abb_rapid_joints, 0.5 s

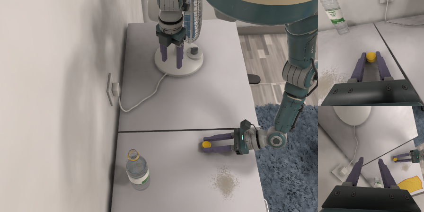R joints 83 -12 -96 70 -95 83 -151, 301 91 1111, 0 0 -100, -81 59 0, 46. L joints -23 -3 44 50 116 -60 37, 189 271 879, 91 -12 -40, -14 -99 -1, 30. Torso joints 777. Camera 303 762 1813, 5 -58 -82, -100 0 -6
T_ROB_R: MoveAbsJ [83.2,-11.9,-96.1,70.2,-94.9,83.2,-151.0], vmax, fine, tool0;
T_ROB_R: g_MoveTo 46.0;
T_ROB_L: MoveAbsJ [-22.7,-3.3,43.7,49.9,116.4,-59.8,36.6], vmax, fine, tool0;
T_ROB_L: g_MoveTo 30.4;
Set_torso [776.5];

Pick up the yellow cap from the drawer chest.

T_ROB_L: MoveAbsJ [-37.4,-9.6,30.1,91.6,100.8,-48.1,63.6], vmax, fine, tool0;
T_ROB_L: g_MoveTo 0.0;
